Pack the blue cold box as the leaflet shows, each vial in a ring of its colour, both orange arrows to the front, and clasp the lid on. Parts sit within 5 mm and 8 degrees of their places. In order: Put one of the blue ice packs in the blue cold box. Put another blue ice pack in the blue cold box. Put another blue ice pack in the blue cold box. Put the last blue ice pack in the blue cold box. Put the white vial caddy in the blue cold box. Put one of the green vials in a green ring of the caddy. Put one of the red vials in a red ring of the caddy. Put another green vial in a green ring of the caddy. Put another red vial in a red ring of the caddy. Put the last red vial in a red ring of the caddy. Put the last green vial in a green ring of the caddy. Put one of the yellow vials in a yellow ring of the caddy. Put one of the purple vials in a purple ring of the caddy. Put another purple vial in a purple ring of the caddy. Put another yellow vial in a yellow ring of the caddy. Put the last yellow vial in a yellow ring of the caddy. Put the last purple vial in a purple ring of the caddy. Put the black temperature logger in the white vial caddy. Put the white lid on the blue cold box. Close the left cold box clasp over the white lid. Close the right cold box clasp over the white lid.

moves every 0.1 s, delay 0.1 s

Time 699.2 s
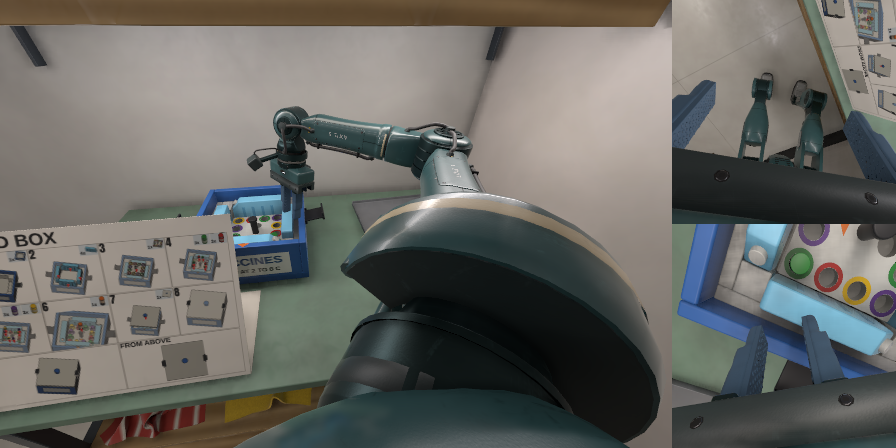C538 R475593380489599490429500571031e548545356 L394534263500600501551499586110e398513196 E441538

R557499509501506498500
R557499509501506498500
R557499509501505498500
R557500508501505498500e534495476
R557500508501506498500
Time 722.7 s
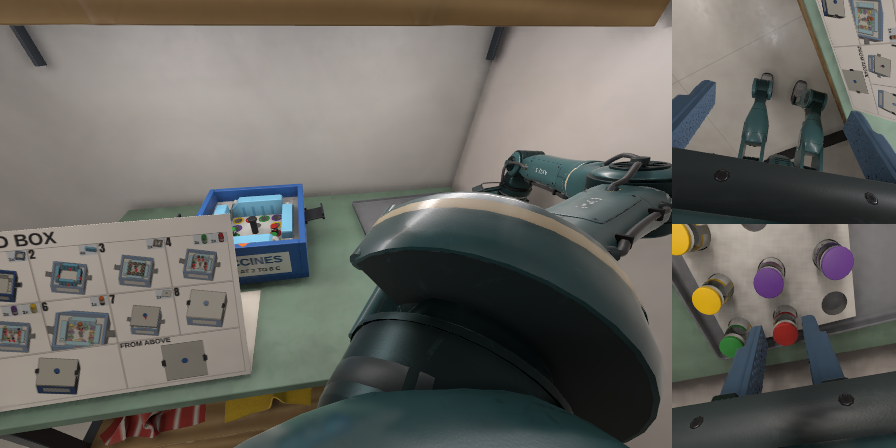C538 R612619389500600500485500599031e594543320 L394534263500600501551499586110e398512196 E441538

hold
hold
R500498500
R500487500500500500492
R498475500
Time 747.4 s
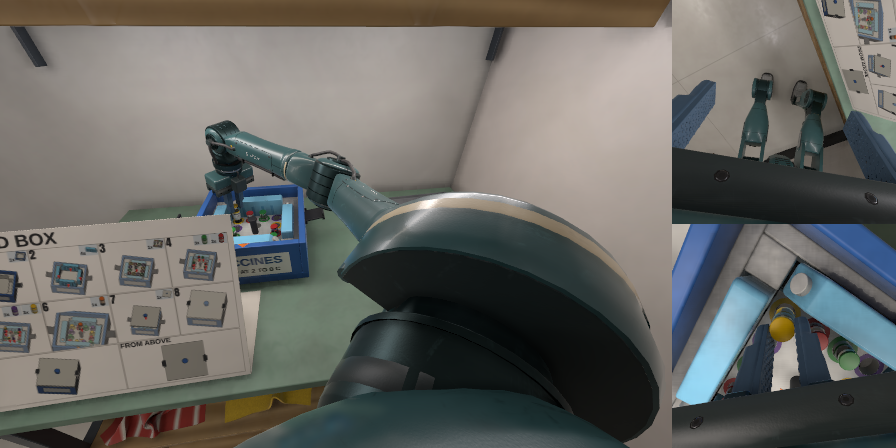C538 R427602400483598512559500581019e499557353 L394534263500600501551499586110e398512196 E441538

R500515500
R500515500
R500509499
R500503500
hold
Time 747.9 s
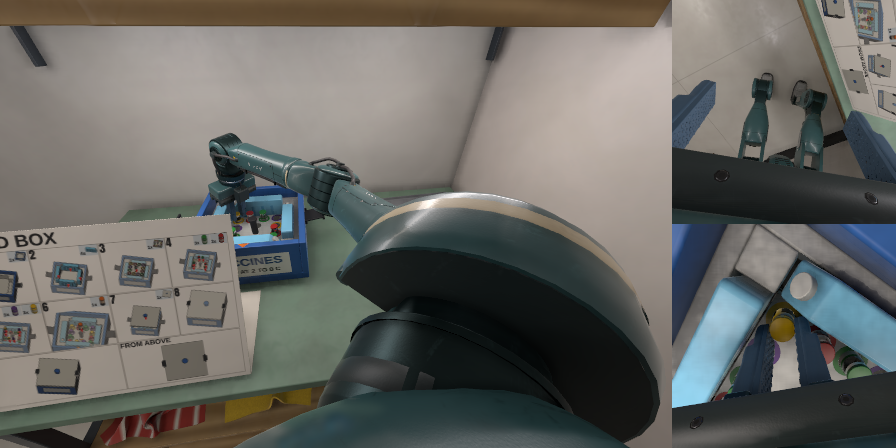C538 R427608400483598512559500581019e499560353 L394534263500600501551499586110e398512196 E441538

hold
R500500500500500500515
R500500500500500500504
hold
hold
R500498500
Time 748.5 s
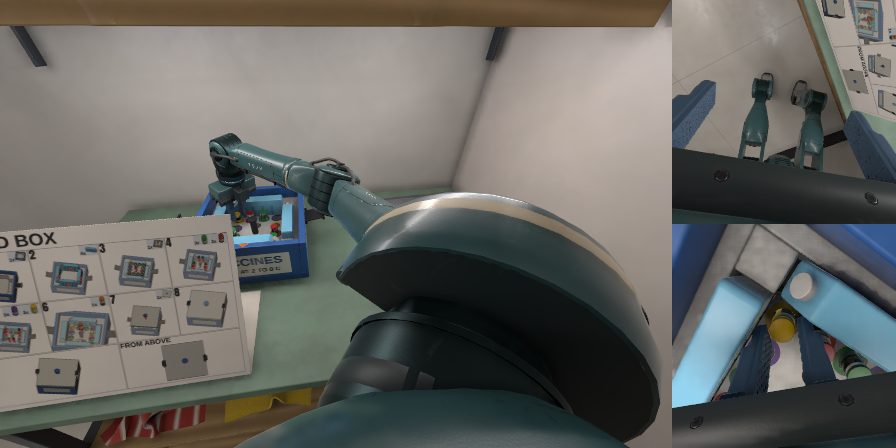C538 R427608400483598512559500581023e499560353 L394534263500600501551499586110e398512196 E441538

R500487500
R500474500
R505467500500501500500
R513468500500502500508
R527477500500507500500
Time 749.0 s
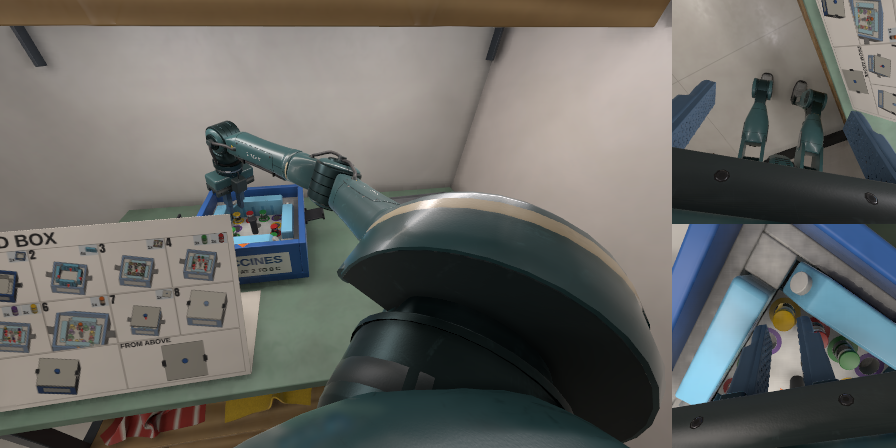C538 R428599400483598512559500581023e500556354 L394534263500600501551499586110e398512196 E441538

R540487500500511500500
R550496500500513500500
R554499499500513500500
R556500499500514500500
R556500498500514500500
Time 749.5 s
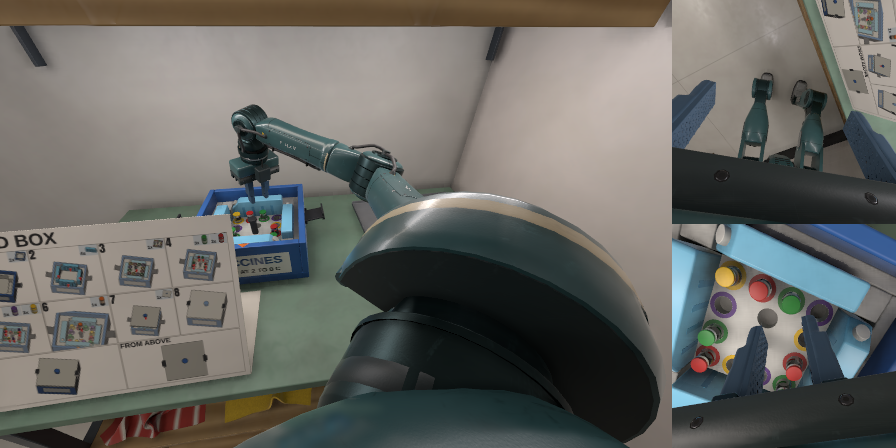C538 R449593400485598516572500569031e522556358 L394534263500600501551499586110e398512196 E441538

R557500498499514500500
R557500499499514499500
R556499499500514499500
R556500498500514500500
R556500498500513500500
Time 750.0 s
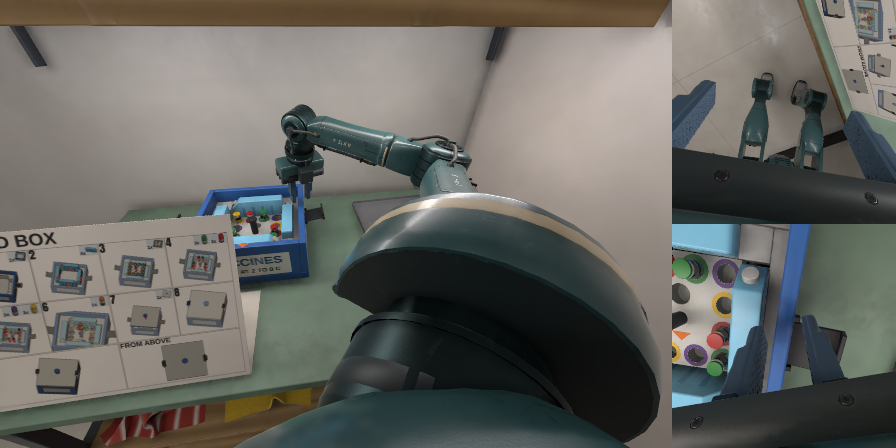C538 R478593399490598519588500548031e550549355 L394534263500600501551499586110e398512196 E441538

R556499499499513500500
R556499499499513500500
R556499498500514500500e533471475
R556499498500514499500
R556499498500513499500
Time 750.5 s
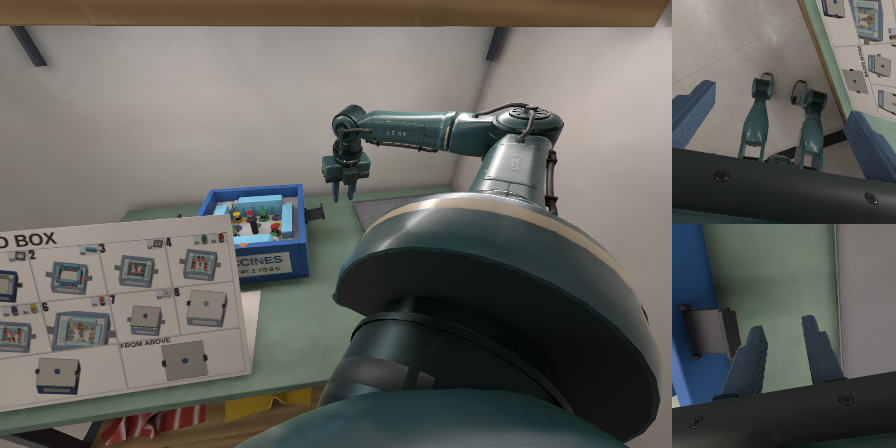C538 R510593398495598521597500523031e574531341 L394534263500600501551499586110e398512196 E441538

R556499498500513499500
R556499498500513500500
R556499498500514500500
R556499498500514500500e516489475
R556499498500513499500e515492476
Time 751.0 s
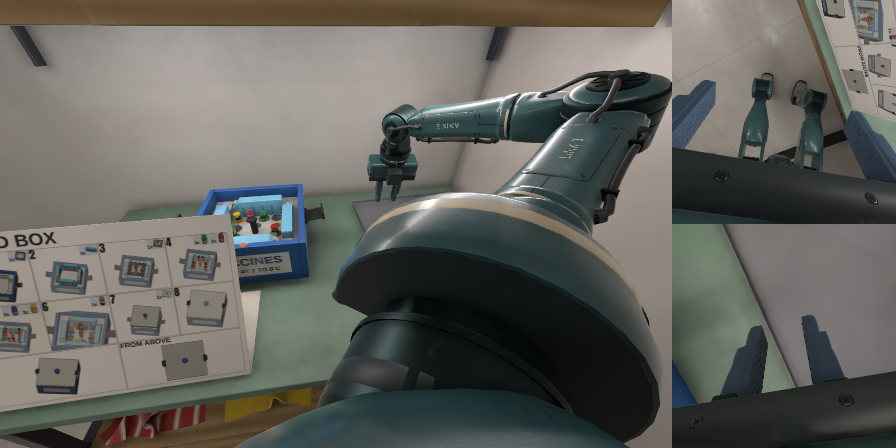C538 R537592397500598521600500500031e583521330 L394534263500600501551499586110e398512196 E441538

R556499498500513499500e513493478
R556499498500514499500e511493479
R556501497500514500500e509496482
R555505497500515500500e507498486
R553512497500515500500e506502490
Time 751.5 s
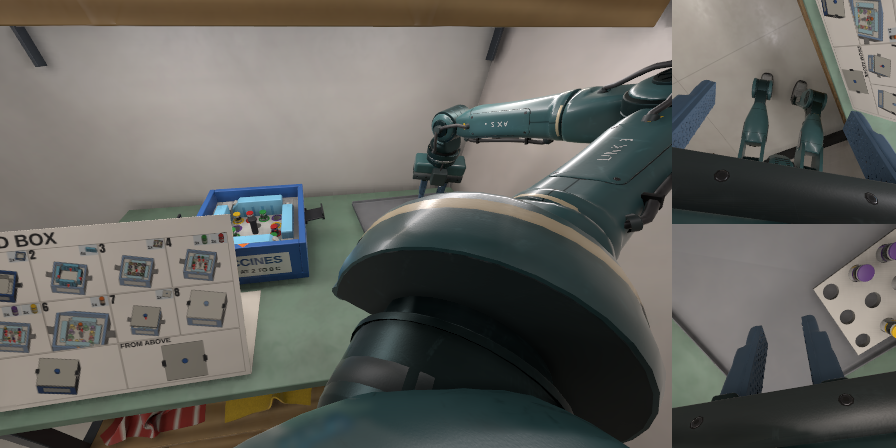C538 R566593396505598520597500475031e590518319 L394534263500600501551499586110e398512196 E441538

R547523498500513499500e505508496
R538534498500509499500
R525542499
R514545499
R506537500
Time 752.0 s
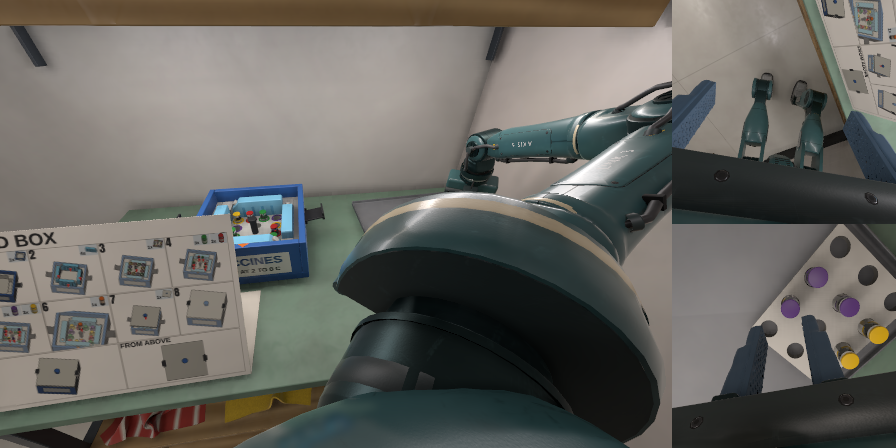C538 R588607395509598519590500457031e592523317 L394534263500600501551499586110e398512196 E441538

R502527500
R500514500
hold
hold
hold
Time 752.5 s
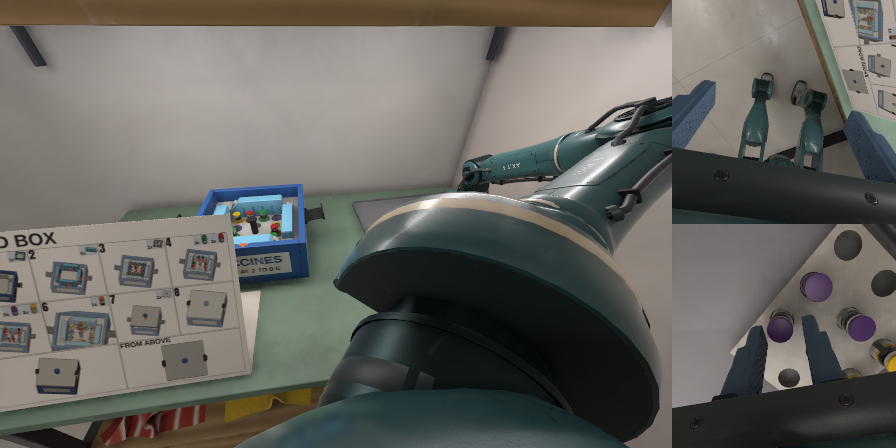C538 R590619395509598519590500457031e591526321 L394534263500600501551499586110e398512196 E441538

R500499501
R499499501500500500481
hold
hold
hold
R500498501
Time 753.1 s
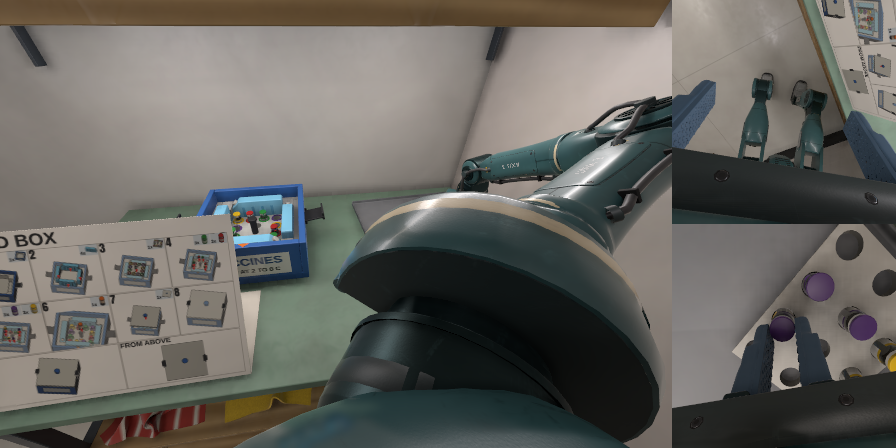C538 R589618395509598519590500457019e591526321 L394534263500600501551499586110e398512196 E441538

R500486501500500500492e503498494
R499473500
R492464500500501500500
R482464501
R467472502500502500500
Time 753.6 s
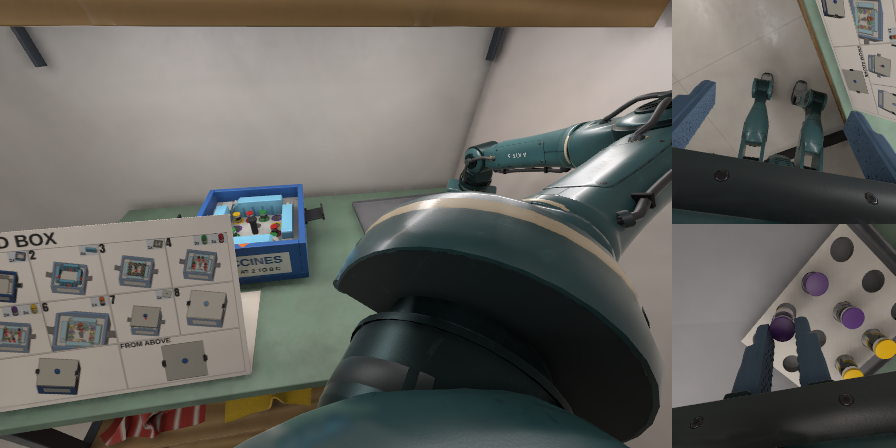C538 R588609395509598519590500457019e592523319 L394534263500600501551499586110e398512196 E441538

R453482503
R446488504500502500500e490496514
R443489505500502501500e489500517
R444489505500502501500e488503520
R443489504500502501500e486505522
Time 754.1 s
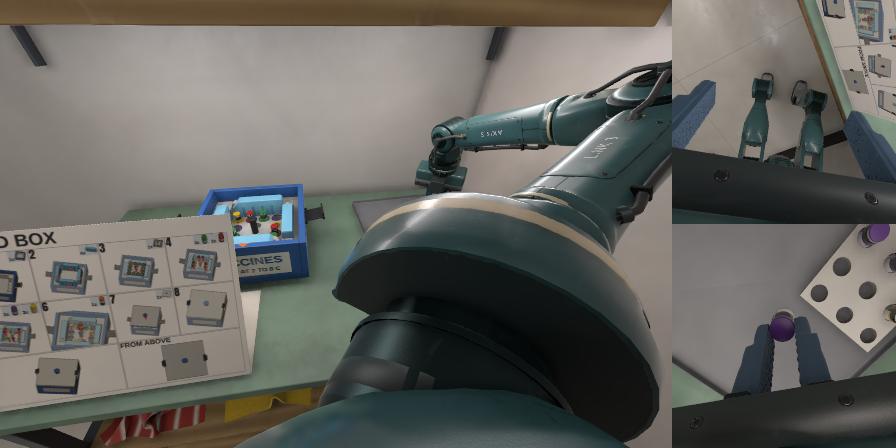C538 R565598397510598519589500454019e587519323 L394534263500600501551500586110e398512196 E441538

R443489504500503501500e484507524
R444489504500503500500e483511525
R444489504500502500500e481516527
R444489504500502500500e478522529
R444489505500503501500
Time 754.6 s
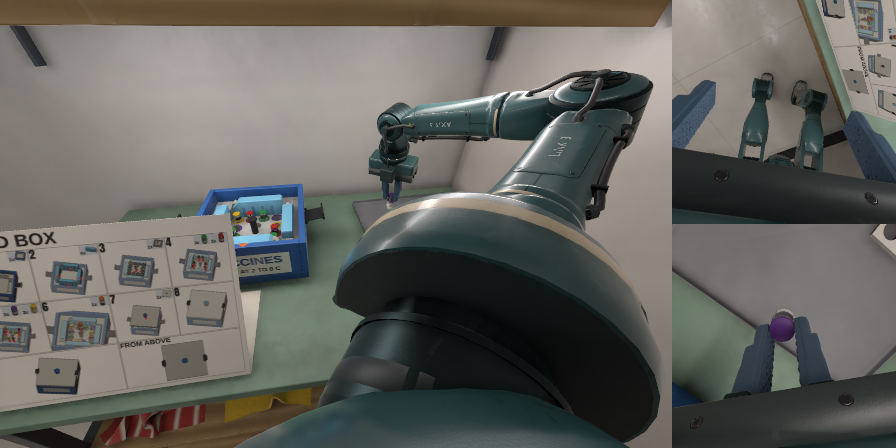C538 R535592399511598518587499451019e579524336 L394534263500600501551499586110e398512196 E441538

R444489505
R444489504500502500500
R443490504500503500500
R443492504500503500500
R443495504500502500500
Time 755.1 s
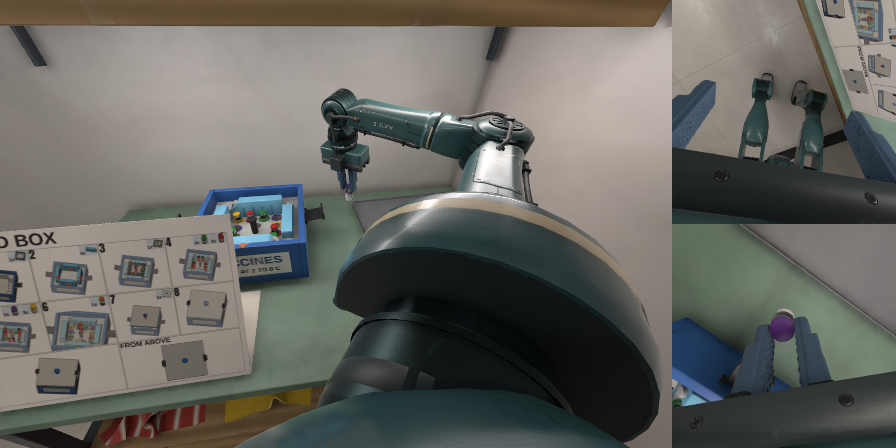C538 R506585401511598517585499447019e561542351 L394534263500600501551499586110e398512196 E441538

R442497504500502500500
R442499503500502500500
R442500503501502500500e442505507
R442501504501502500500e443497503
R446502504
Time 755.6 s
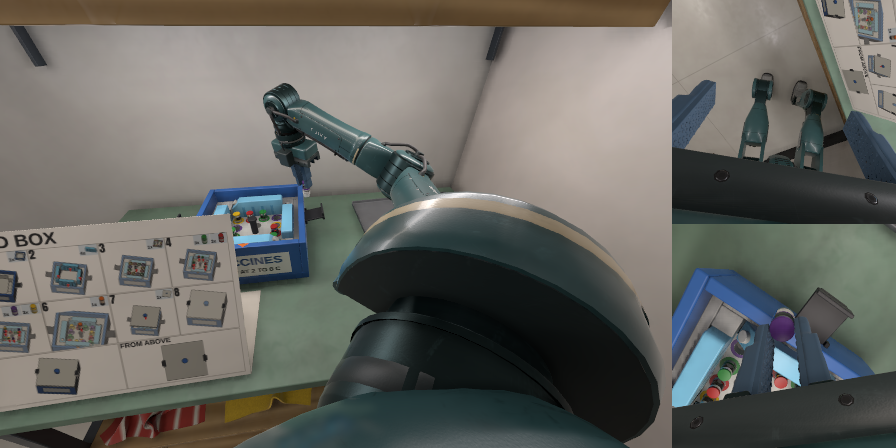C538 R473584403512598517582499443019e523555358 L394534263500600501551500586110e398512196 E441538

R452507503501501500500
R467518503501501500500
R481529502
R493534502
R498530501
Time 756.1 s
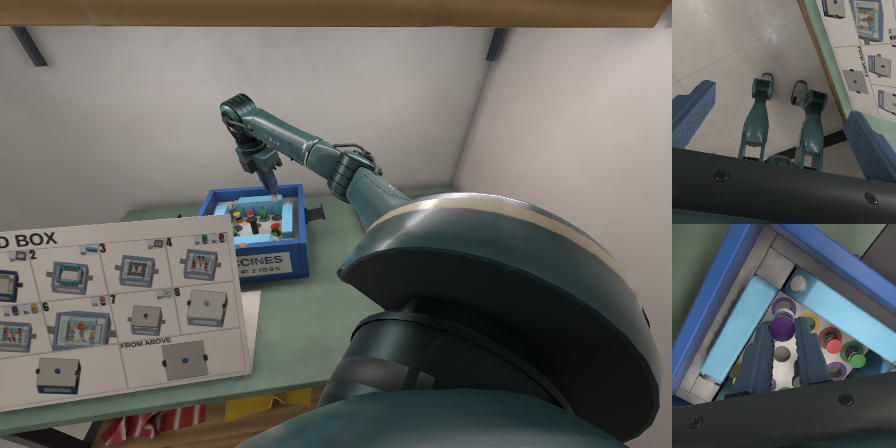C538 R455590404513598517581499441019e508556356 L394534263500600501551499586110e398512196 E441538

R500518500
hold
hold
hold
hold
Re502494502
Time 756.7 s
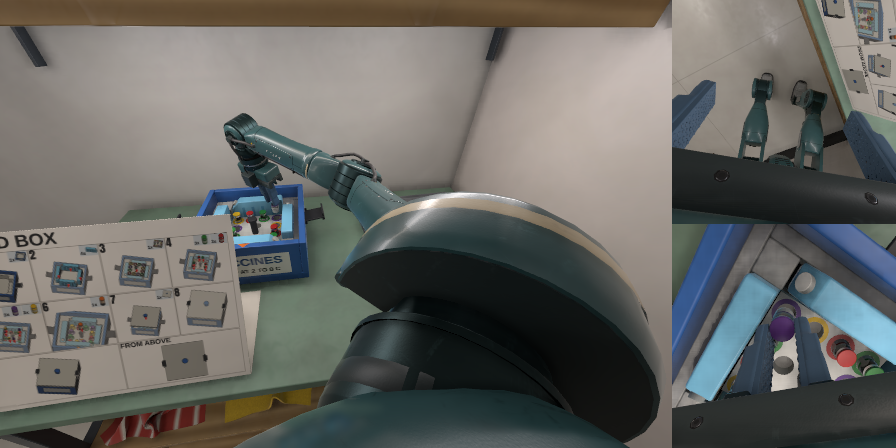C538 R454598405512598517581500442019e509559356 L394534263500600501551499586110e398512196 E441538

Re506488503
R500499500e505485504
R500499500e505484503
R499499500e504484502
R499499501e503486501
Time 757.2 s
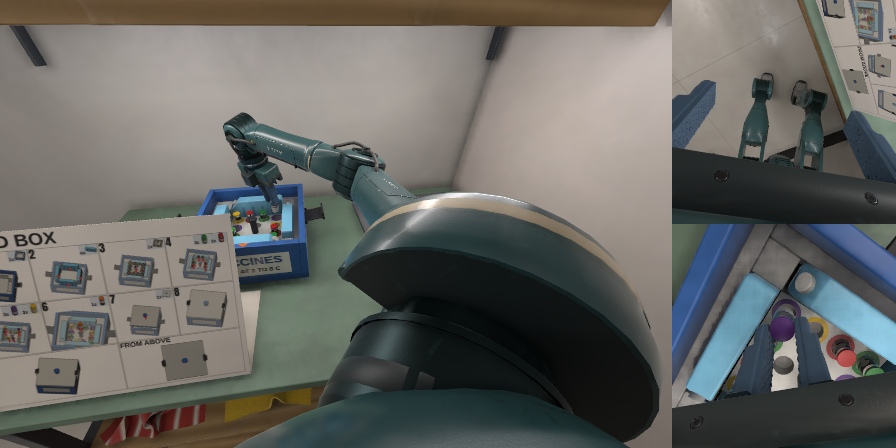C538 R454598404513598517581500442019e511552357 L394534263500600501551499586110e398512196 E441538

Re503485502
Re503484502
R500499500501500500500e502482502
Re503473502
Re501476501 Le500499499
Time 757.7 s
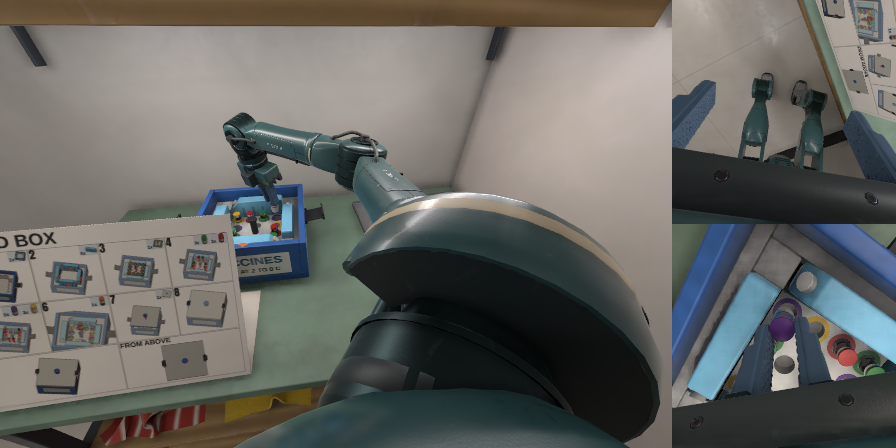C538 R454598404513598517581500442019e511548358 L394534263500600501551499586110e398512195 E441538

R500500500e499484499
Re498492500
hold
hold
hold
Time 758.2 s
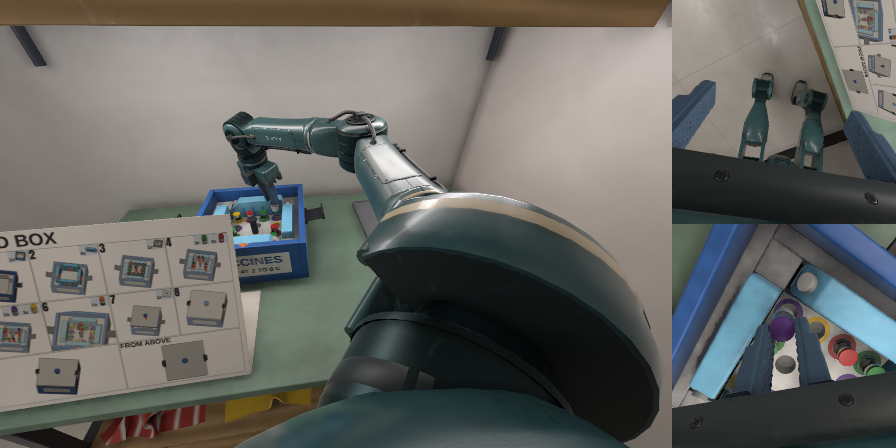C538 R454598405512598517581500441019e511540358 L394534263500600501551499586110e398512196 E441538

hold
R500507498
R500514497
R501517498
R501516499
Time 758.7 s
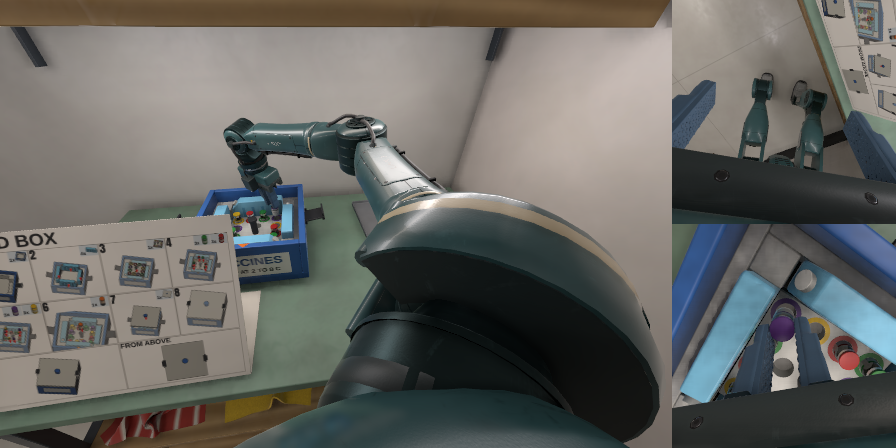C538 R454602404513598517581500441019e511541358 L394534263500600501551499586110e398512195 E441538

R501516500
R500515500
R499510500
R499504500500499500500
hold
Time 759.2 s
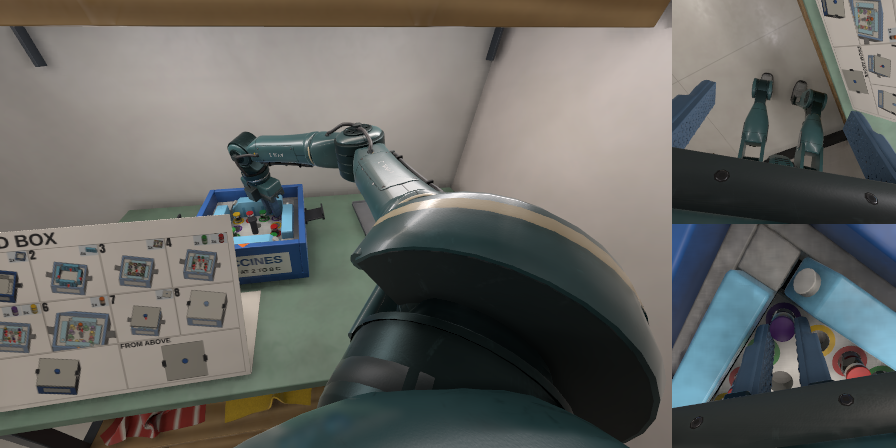C538 R454609404513598517581500441019e511544358 L394534263500600501551499586110e398512195 E441538

hold
R500499499500500500515
R500499499500500500504
R500497500
R500487501
